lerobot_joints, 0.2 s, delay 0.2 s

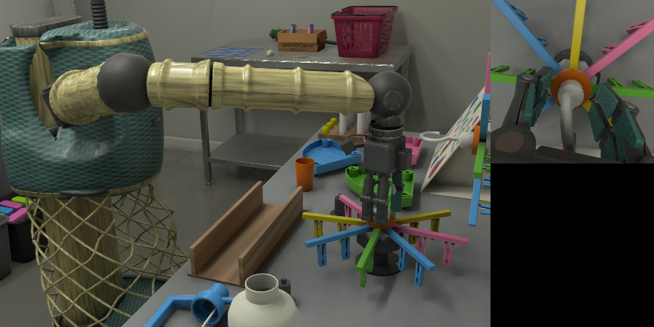R joints 113 44 61 69 109 84 -142, 906 -438 120, 0 -1 -100, 32 95 -1, 59. Torso joints 534. Camera 966 -1465 615, -30 88 -36, 95 30 -5
{"j1.pos": 112.6, "j2.pos": 44.1, "j3.pos": 60.5, "j4.pos": 68.7, "j5.pos": 109.1, "j6.pos": 84.0, "j7.pos": -142.0, "grip.pos": 53, "t1.pos": 533.6}

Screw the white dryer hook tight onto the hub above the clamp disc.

{"j1.pos": 112.0, "j2.pos": 44.3, "j3.pos": 61.7, "j4.pos": 68.6, "j5.pos": 108.3, "j6.pos": 84.8, "j7.pos": -158.1, "grip.pos": 53, "t1.pos": 533.6}
